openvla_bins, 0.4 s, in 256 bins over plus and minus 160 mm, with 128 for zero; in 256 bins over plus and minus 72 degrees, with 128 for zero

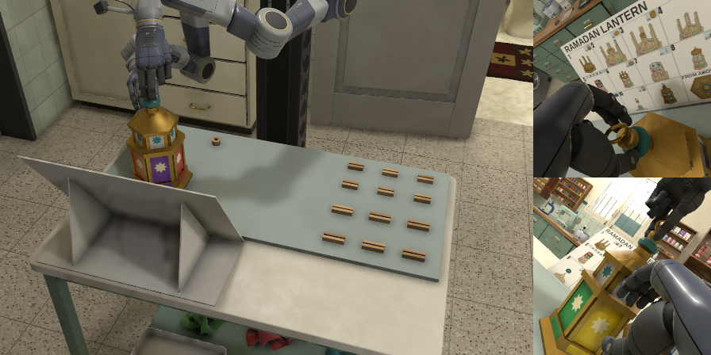R -288 -164 1525, 18 98 -7, 19 -10 -98, 50, tips 14 15 124, 21 79 125, 4 79 125, -12 80 122, -27 82 109. L -268 -199 1359, 0 78 63, -15 -62 77, 28, tips 15 -26 124, 24 -69 126, 6 -68 125, -10 -40 63, -22 -40 57. Base. Camera 1813, 1 -78 -63

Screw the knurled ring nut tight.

128 128 128 128 128 128 133 128 128 128 128 128 128 128 128 128 128 128 128 128 128 128 128 128 129 128 116 118 75 128 128 128 128 128 128 128 128 128 128 128 130 128 129 129 128 128 128
